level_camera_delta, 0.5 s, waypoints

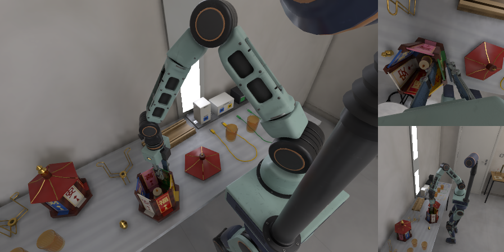R -157 733 463, 0 100 0, 46 0 89, 30. Base. Camera 873, -5 71 70, 100 7 0

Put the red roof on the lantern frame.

R510465505499500500524 B500500500
